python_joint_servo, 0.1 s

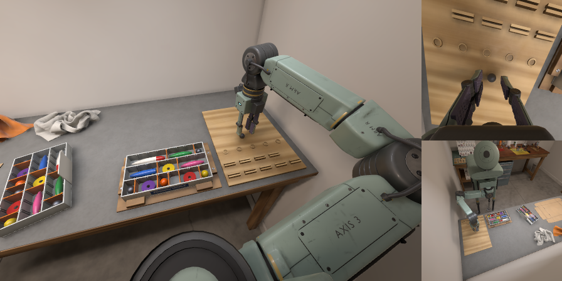R joints 85 104 -78 103 -73 99 9, 634 -251 864, 0 0 -100, -20 98 0, 36. Torso joints 531. Base. Head -14 46. Camera 234 -20 1262, 67 -17 -72, -24 -97 0
arm.servo_j([1.485, 1.818, -1.353, 1.790, -1.275, 1.722, 0.150])
arm.gripper.move(0.036)
torso.move(0.531)
base.move(0.000, 0.000, 0.000)
head.move(-0.245, 0.803)

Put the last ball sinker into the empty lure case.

arm.servo_j([1.486, 1.813, -1.359, 1.797, -1.282, 1.716, 0.153])
head.move(-0.244, 0.803)
